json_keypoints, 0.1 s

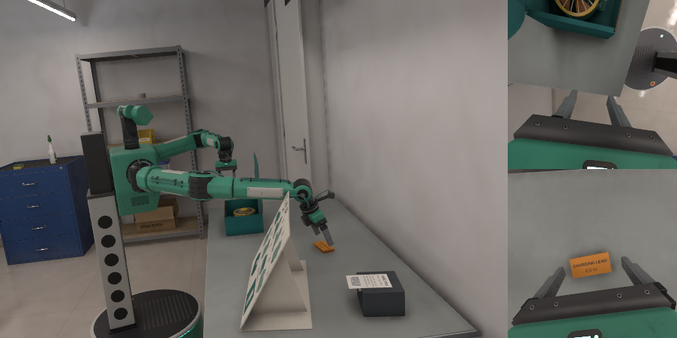R 676 -765 52, 35 -1 -94, -6 -100 -1, 109. L 502 -53 143, -1 1 -100, -97 26 1, 58. Base. Camera 4 -2090 647, 30 93 -21, 94 -32 -9
{"right": {"points": [634.1, -763.2, 164.5, 679.5, -700.4, 52.3, 671.8, -829.4, 51.5]}, "left": {"points": [503.3, -53.7, 262.8, 464.7, -43.1, 143.2, 539.6, -62.9, 142.4]}, "base": [0.0, 0.0, 0.000]}

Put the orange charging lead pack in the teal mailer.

{"right": {"points": [632.3, -762.1, 152.7, 676.4, -698.5, 40.6, 671.1, -827.6, 39.6]}, "base": [0.0, 0.2, 0.000]}
